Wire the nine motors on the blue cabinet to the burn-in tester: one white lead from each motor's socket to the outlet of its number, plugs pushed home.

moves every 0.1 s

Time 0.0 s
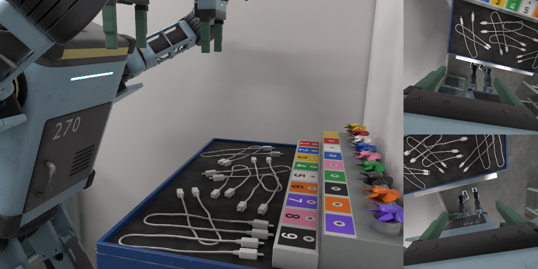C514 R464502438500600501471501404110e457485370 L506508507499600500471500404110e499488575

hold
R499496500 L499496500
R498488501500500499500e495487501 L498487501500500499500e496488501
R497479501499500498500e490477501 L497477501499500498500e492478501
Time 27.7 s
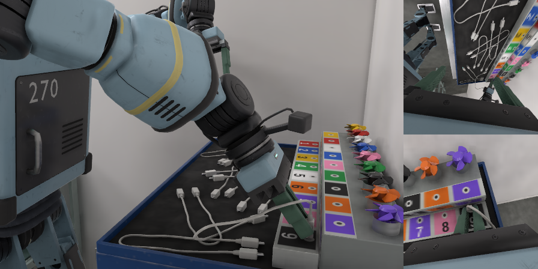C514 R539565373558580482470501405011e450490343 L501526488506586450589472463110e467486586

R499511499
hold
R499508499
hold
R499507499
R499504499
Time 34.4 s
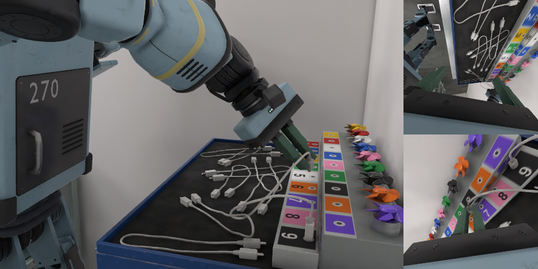C514 R546548403567575497434557452011e457485353 L501526488506586450589472463110e467487586

R519498501461471502500
R518500501464473503500
R517501501467476503500
R511507501476483503500
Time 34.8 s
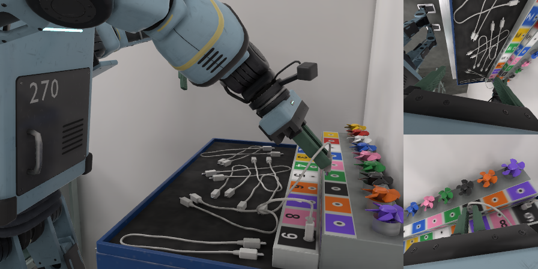C514 R555548403567572482464510407011e463481366 L501526488506586450589472463110e467486586

R507511500485490502500
R503508500493495501500
R500503500
hold
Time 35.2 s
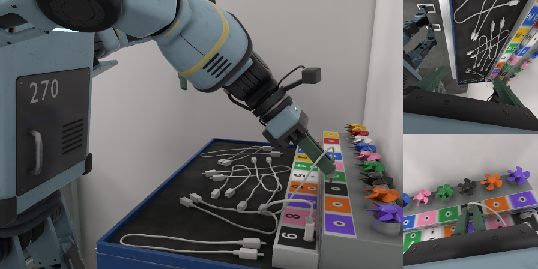C514 R556551403567571480471501404011e464482369 L501526488506586450589472463110e467487586

hold
hold
R504502499
R507503499501501500500
R506504499
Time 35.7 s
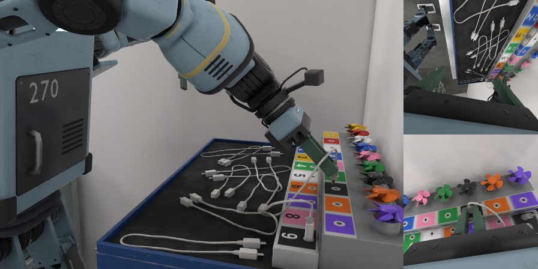C514 R557551403567571480470501405011e465483370 L501526488506586450589472463110e467487586

R504504499
R502505499
R500507500
R500509500
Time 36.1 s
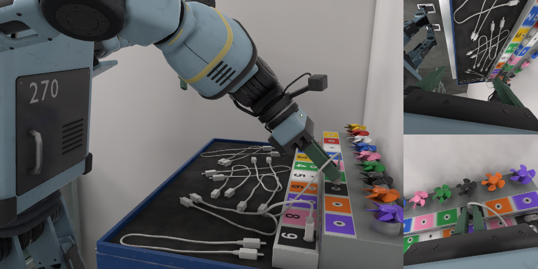C514 R558554403567571480470502405011e466484371 L501526488506586450589472463110e467487586

R500510500
R500511499
R500512499
hold
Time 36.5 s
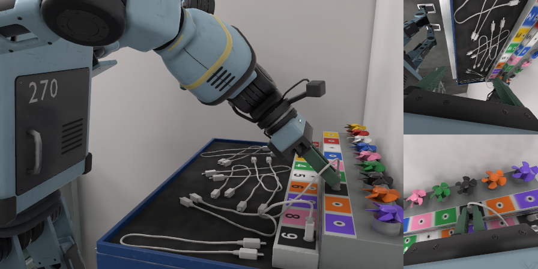C514 R558556403568570480470502405011e466486371 L501526488506586450589472463110e467486586

hold
R500504499
R500500499
R500499499
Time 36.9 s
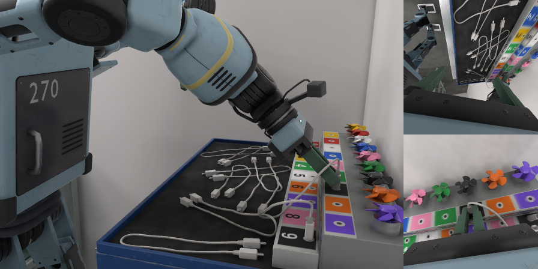C514 R559556403567571480470501405011e466486371 L501526488506586450589472463110e467487586

hold
hold
hold
R500499499500500500514 L508506505502490502460
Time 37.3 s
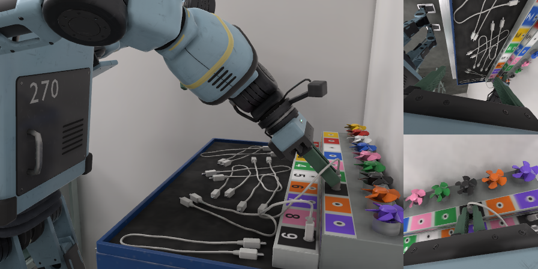C514 R559556403567571480470502405011e466486371 L501526488507586450589472465108e467487586

R498498500500500500507 L518512511503478504460
R490489503 L526517515504468505460
R481479506e493477495 L531521519504461504460
R474466507500501500500 L534522521501457502460
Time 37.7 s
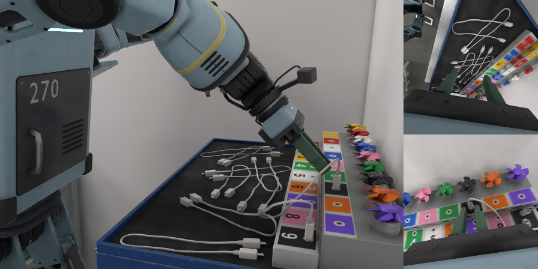C514 R554551404567571480470502405018e464481369 L512533494521590461598479504058e468487586

R470461506503502501512 L535521522499455501473e504500497
R463467500513508502500 L535521522497455499500e505500496
R457480492523514504500 L535521521494455496500e506504496
R453489488528517506500 L535521520492456494500
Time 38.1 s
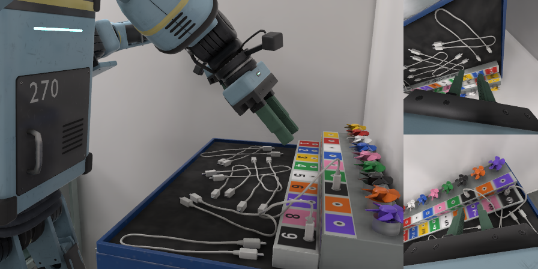C514 R536537403563577488456523413030e455470358 L529543504546587481567481572031e469488584

R452494488530519507500 L535521521490457492500
R453493489529520508500 L535520521487458489500
R451494489529521510500 L534522521485460488500
R451494489529522511500e461508462 L528528518486468488500e510514493
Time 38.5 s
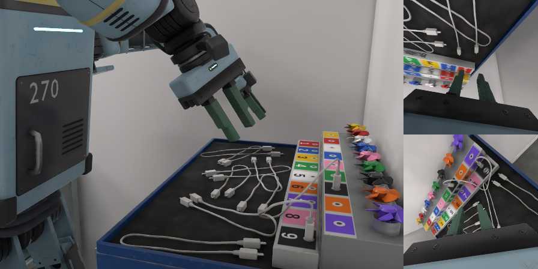C514 R515534399553585507430548446030e440472339 L544553513564577499511493599031e474494582

R452494488528522512500e459509465 L521532513489476490500
R452493488526522514500e458512468 L511530507494487494500
R452493489525522515500e456514471 L504526502
R454493490524521515500e457516476 L500515500
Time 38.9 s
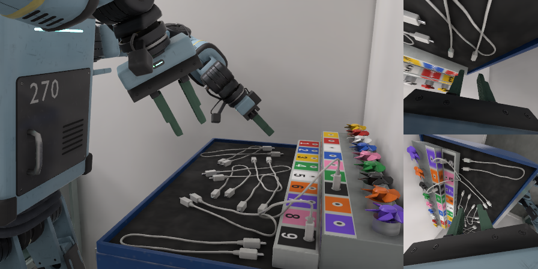C514 R494531394542587526411545492030e421477325 L548565516569572504494500600031e477499579

R458494490521518515500e459516480 L499506500500500500500
R467495492516514513500
R477496495512511510500
R488499498506506506500
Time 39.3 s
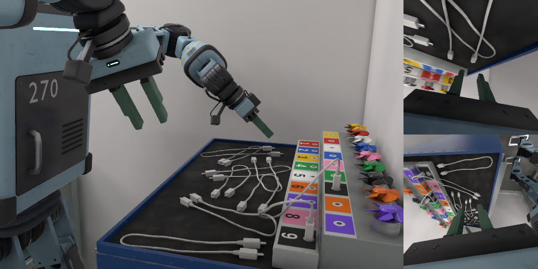C514 R482529391534586538406530517030e406483318 L548565516569572504494500600031e477500579

hold
hold
hold
L498509500501499500495
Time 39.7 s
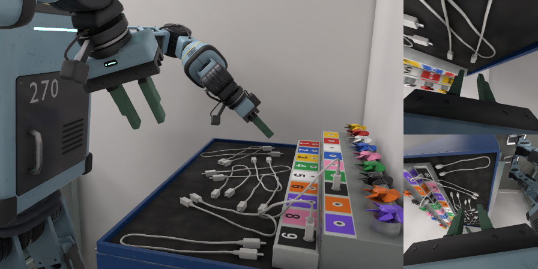C514 R481528391533586538406528519030e406483318 L548566516569572504494500600031e477500579

L496518500
L496521500
L498517499500500499500
R500500500 L500511499
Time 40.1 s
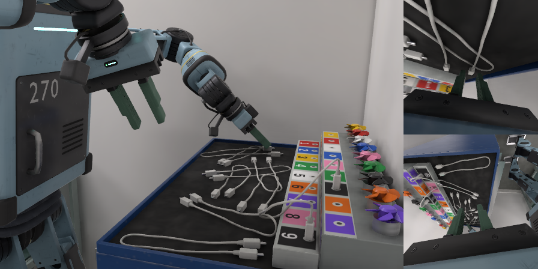C514 R481529391533586538406528519030e406483318 L546574516570572505493499600026e478503577

L500505500
hold
hold
L500501500500500500474
hold
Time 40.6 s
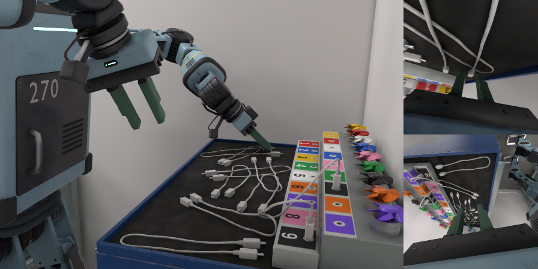C514 R481529391533586538406528519030e406483318 L546575516570571505493499600026e479504577

hold
hold
hold
hold
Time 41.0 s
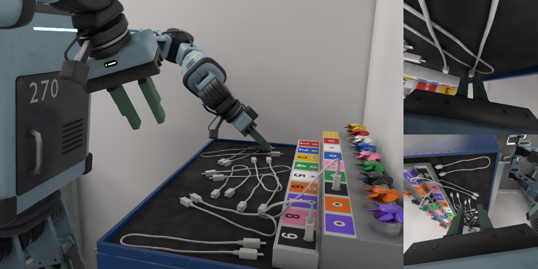C514 R481529391533586538406528519030e406483318 L546575516570571505493499600011e479504577

hold
hold
L500486500
L501473499502503500500
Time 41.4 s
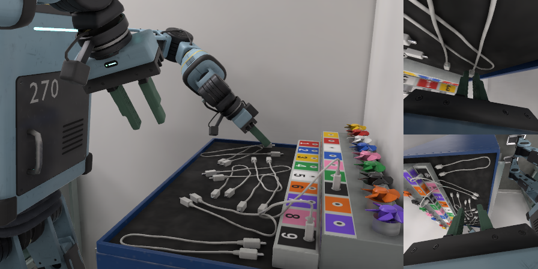C514 R481529391533586538406528519030e406483318 L547571516570571505494499600011e478503578

L506469495511513501500
L511472490521524502500e505479494
L514477487526531502500e508477490
L515483486528533502500
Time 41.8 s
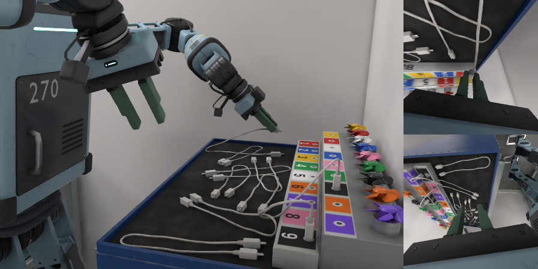C514 R481529391533586538406528519030e406483318 L551560511570572501531469590011e479495576

L515486486529534501500
L515485486529534500500
L515487487529535500500
L515488487529535499500e506489489
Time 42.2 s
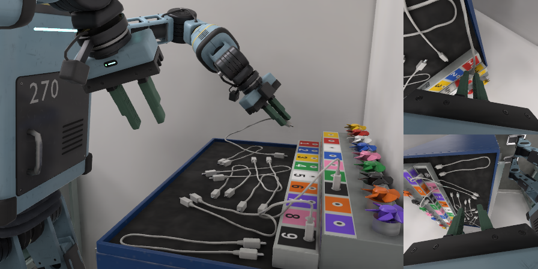C514 R481529391533586538406528519030e406483318 L558554505569572496567438542011e483488570

L515489486528535498500e506493489
L515491486528534498500e507495489
L515493486529534497500e507493488
L514494486529535496500e507496488
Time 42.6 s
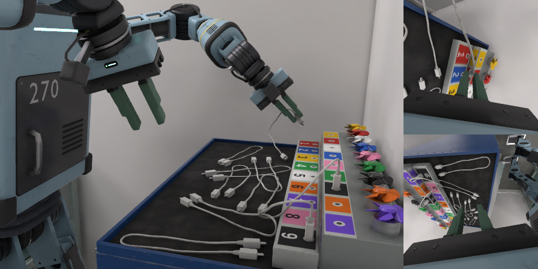C514 R481529391533586538406528519030e406483318 L565550499569572491569432476011e486485565

L515493486529535496500e506495488
L514497487529535496500e507500488
L515498487529535495500e507499488
L515499486528535494500e508499487
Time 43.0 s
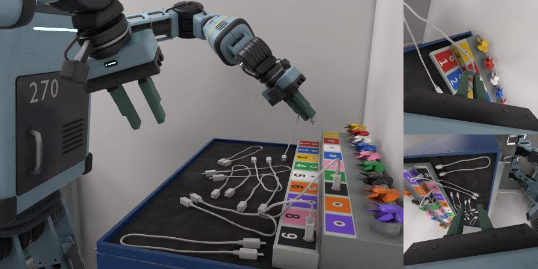C514 R481529391533586538406528519030e406483318 L571549493568572486535451420011e489484560

L515500486528534493500e508499486
L515499487528534492500e507498485
L514499487526532492500e506502487
L512502489523528493500e506503488
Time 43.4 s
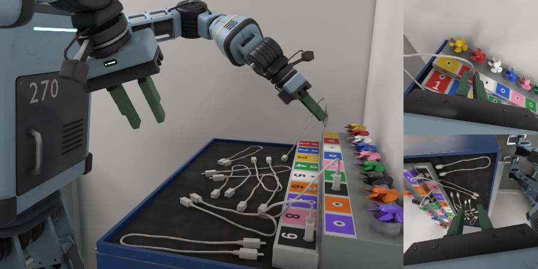C514 R481528391533586538406528519030e406483318 L577549487567571480486486402011e492483554

L508508493517520495500
L505510496510512497500
L502508498505505498500
hold
